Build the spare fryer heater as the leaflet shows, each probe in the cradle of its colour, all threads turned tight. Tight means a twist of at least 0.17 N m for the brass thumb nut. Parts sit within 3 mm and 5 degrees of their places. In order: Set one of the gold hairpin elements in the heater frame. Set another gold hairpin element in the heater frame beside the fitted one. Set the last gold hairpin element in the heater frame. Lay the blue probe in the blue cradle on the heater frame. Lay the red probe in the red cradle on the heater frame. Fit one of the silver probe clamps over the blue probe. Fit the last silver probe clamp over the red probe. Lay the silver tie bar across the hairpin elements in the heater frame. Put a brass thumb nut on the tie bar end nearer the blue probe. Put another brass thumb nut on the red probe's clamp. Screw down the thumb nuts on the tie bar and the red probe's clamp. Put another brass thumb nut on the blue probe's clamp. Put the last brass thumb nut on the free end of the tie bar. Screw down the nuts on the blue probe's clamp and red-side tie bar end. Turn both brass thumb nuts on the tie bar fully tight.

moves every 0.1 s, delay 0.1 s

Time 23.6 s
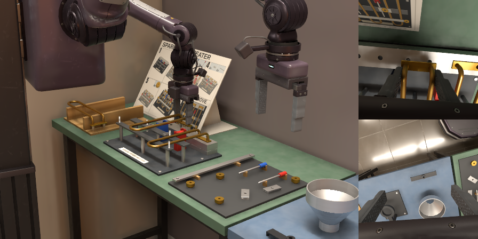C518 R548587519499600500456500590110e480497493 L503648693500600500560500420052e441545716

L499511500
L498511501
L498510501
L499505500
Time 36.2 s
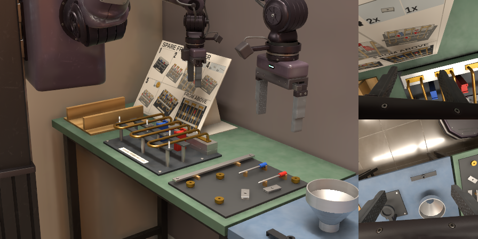C518 R548587519499600500456500590110e480496493 L513623720500600500528500404069e443530714

hold
B500501504
B499506516
B497512533
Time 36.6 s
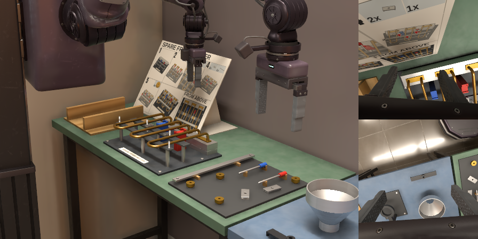C518 R549587519499600500455500590110e480496494 L513623721500600500529500404069e442530714

B496517548
B495520558
B495523563
L499499499 B495523563
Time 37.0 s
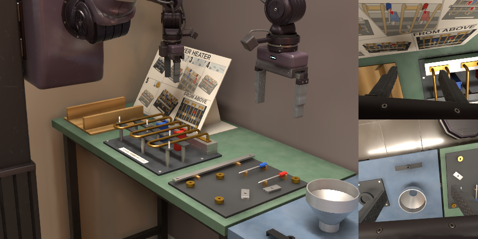C518 R553587544499600500444500583110e488496509 L489623739500600500542500409069e420530723

B495520558
B496516548
B497512534
B499506518
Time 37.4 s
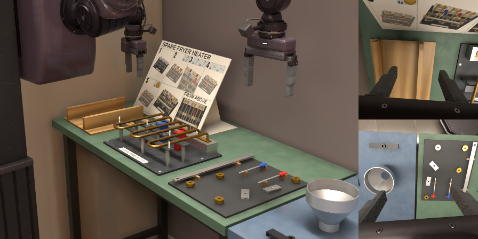C518 R552586577500600500430500571110e496496531 L456623757500600500557500418069e391530729

hold
hold
hold
hold
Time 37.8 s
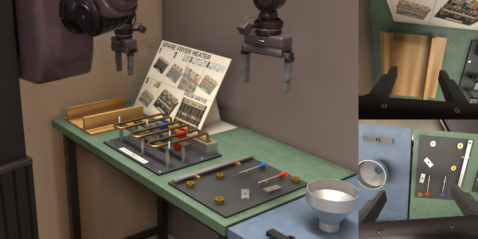C518 R552587582500600500428500569110e497496535 L450623759500600500560500420069e386530729

hold
hold
hold
hold
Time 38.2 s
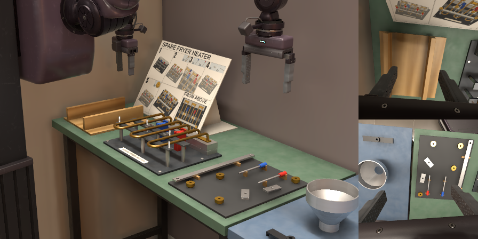C518 R552586582500600500428500569110e497496535 L450623759500600500560500420069e386530729

hold
hold
R499500498501499500500
R499502497501497500500
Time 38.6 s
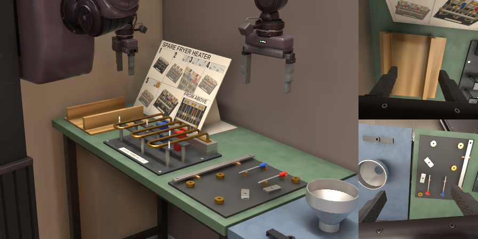C518 R552587582499600500428500569110e497496535 L450623759500600500560500420069e386530729

R500505495502495500500e504509496
R502507494503493500500e504514491
R503510493504491500500e504515491
R503514492505489500500e505517491
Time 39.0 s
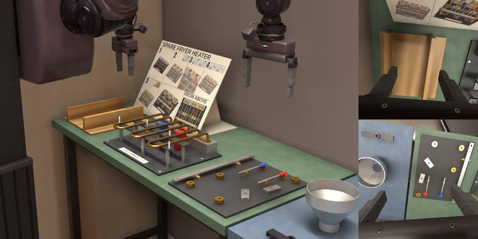C518 R553589580499600503423497563110e497500532 L450623759500600500560500420069e386530729

R502517493505487500500e506522490
R501520495505484500500e507525490
R501524497506482500500e508528491
R500527501506479500500e509530492
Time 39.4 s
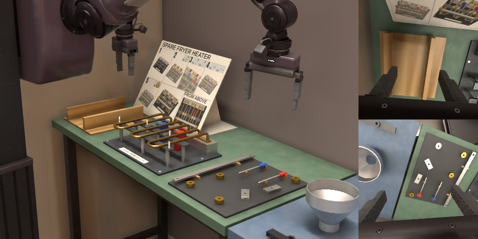C518 R555597577497599511411493546110e498509527 L450623759500600500560500420069e386530729

R498530505506477499500e511533495
R496532509506475499500e512536497
R495533514507472498500e513536501
R494533520507469497500e515537506
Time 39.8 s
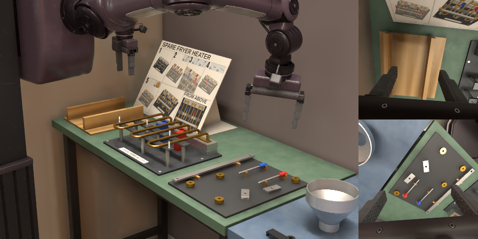C518 R555611580492598519401490511110e502523524 L450623759500600500560500420069e386530729

R492532524506467497500e517536510
R492531528505465496500e518532516
R492529531505464495500e519532520
R492525533505463494500e519529522
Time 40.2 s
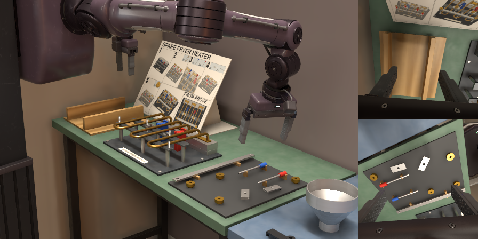C518 R553626590486596523408496460110e509537528 L450623759500600500560500420069e386530729

R493521534504462493500e517522525
R495517535504461492500e519516530
R496513533503461492500e518513532
R498509531501463491500e516508532
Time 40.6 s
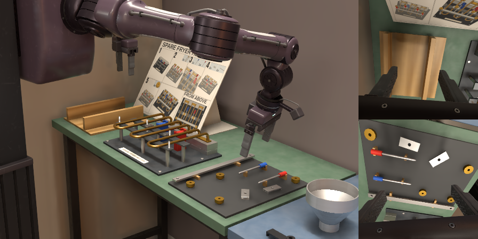C518 R551636606482596519446507416110e517547538 L450623759500600500560500420069e386530729

R500506529501464491500e514504531
R502503526500466491500e513501531
R504500523499468491500e511500530
R505497521498470492500e509498529
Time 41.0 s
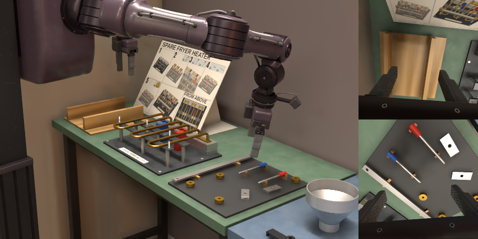C518 R551640619486598511501511401110e523549551 L450623759500600500560500420069e386530729

R506496517498474493500e508496527
R506495514498478493500e506495522
R506495511498481494500e505495520
R505495509498485495500e504494518
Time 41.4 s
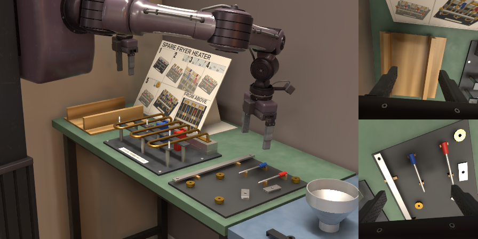C518 R555638627494600504542506410110e526547561 L450623759500600500560500420069e386530729

R504495506498489496500
R502496504499493497500
R500498501499497499500
hold
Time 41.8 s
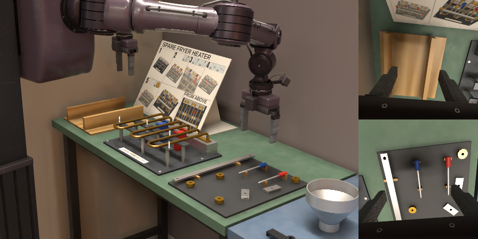C518 R557637630500600500558500419110e527545566 L450623759500600500560500420069e386530729

hold
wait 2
R498499499
hold
R498498500
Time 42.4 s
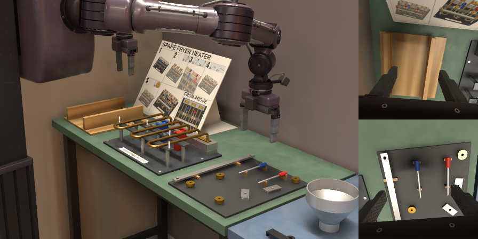C518 R557637630500600500559500419110e527545566 L450623759500600500560500420069e386530729

hold
hold
R499509499500500500460
R499520499501500499460
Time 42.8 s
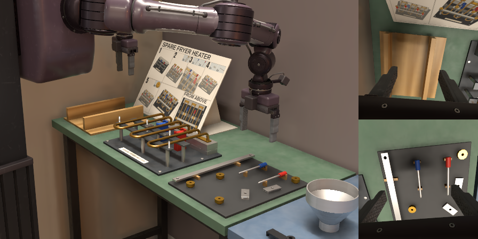C518 R557637630500600500559500419110e527545566 L450623759500600500560500420069e386530729

R499528499500500499460
R499530499500500500500
R499524500500500500460
R499516499500500500460
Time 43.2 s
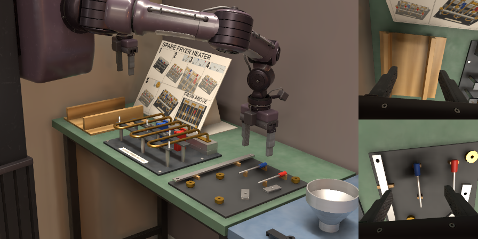C518 R557650630500600500559500419080e527549569 L450623759500600500560500420069e386530729

R499508499501500500460
R498501500501500499461
hold
hold
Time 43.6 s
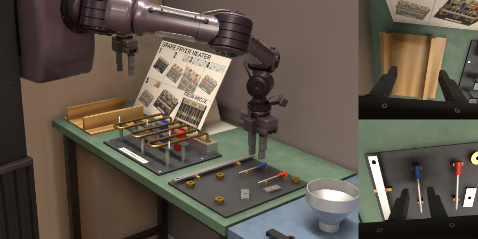C518 R557653630500600500559500419023e527551569 L450623759500600500560500420069e386530729

hold
hold
R500499499
hold
hold
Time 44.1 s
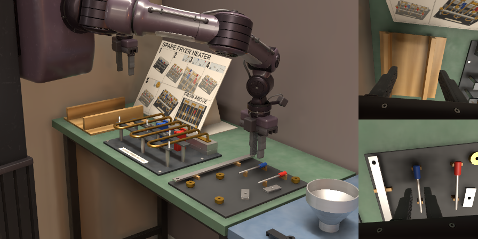C518 R557653630500600500559500419020e527551569 L450623759500600500560500420069e386530729

hold
R499506500500499500500
R499513500
R498516500
R499516500
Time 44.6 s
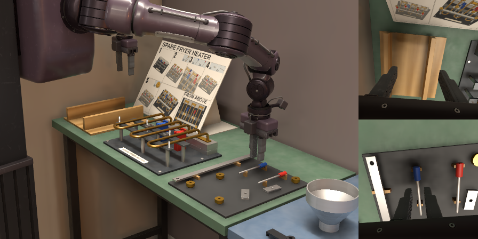C518 R557656630500600500560500420020e527552570 L450623759500600500560500420069e386530729

R498514499
R498510499
R499505499
R499501499
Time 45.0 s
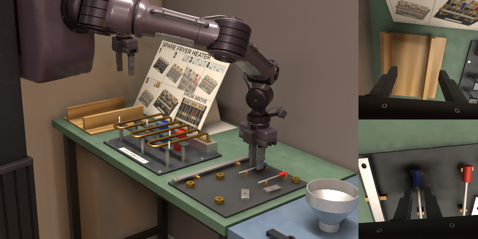C518 R557662630500600500560500420020e527555572 L450623759500600500560500420069e386530729

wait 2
R499499500500500500480
hold
R499499499
hold
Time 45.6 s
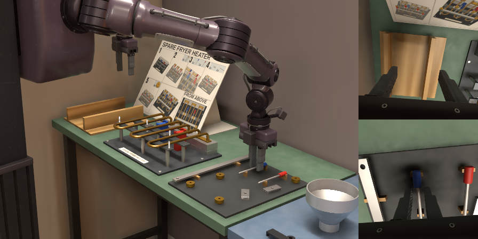C518 R557663630500600500560500420016e526555573 L450623759500600500560500420069e386530729

hold
hold
R499492500
R499480500
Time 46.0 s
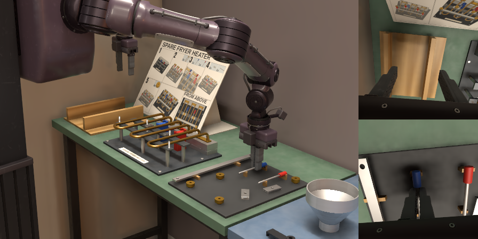C518 R557663630500600500560500420005e526555573 L450623759500600500560500420069e386530729

R499467499e503484495
R498457500
R492457504
R483464512
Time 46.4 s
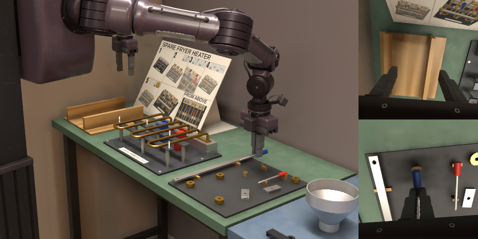C518 R557650630501600501560500420005e527549568 L450623759500600500560500420069e386530729

R474476520
R466489527
R460498530
R458500531
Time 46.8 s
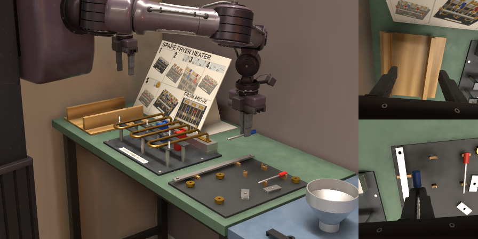C518 R547639639501600501560500420005e528546571 L450623759500600500560500420069e386530729

R458499532e500499532
R458499532e499495535
R458499532e497494540
R458499531e495494540
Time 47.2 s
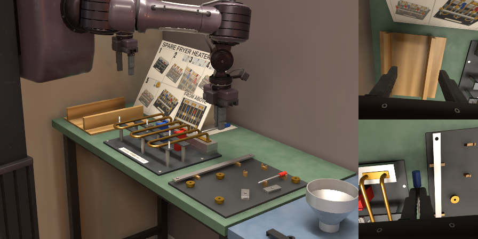C518 R528639653501600500560500420005e528546583 L450623759500600500560500420069e386529729

R459498531e492499541
R459499531e489503541
R458500532e486496543
R459500531e483497543
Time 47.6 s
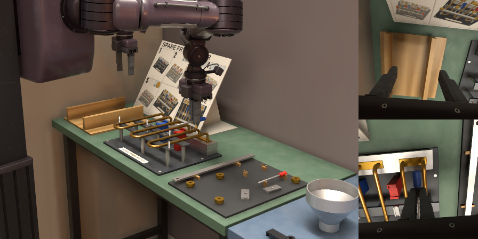C518 R510639668500600500560500420005e525545600 L450623759500600500560500420069e386529729

R459498531e481501539
R459499530e478502539
R461501529e475498538
R465504527e473499537
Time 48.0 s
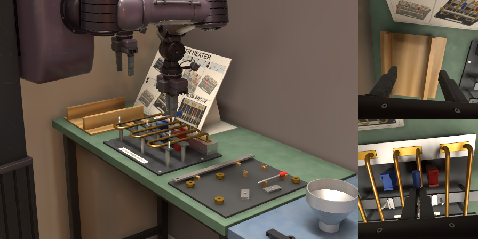C518 R492639682501600500560500420005e517544618 L450623760500600500560500420069e386530729

R474510519e478504525
R486515509
R497513501
R500506498
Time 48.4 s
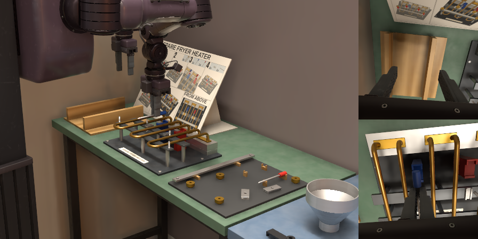C518 R480643692501600500560499420005e508545630 L450623760500600500560500420069e386529729

hold
hold
hold
hold
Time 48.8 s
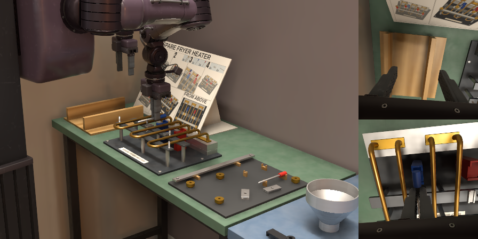C518 R481645692500600500560500420005e508546630 L450623759500600500560500420069e386530729

hold
R501499497
hold
hold
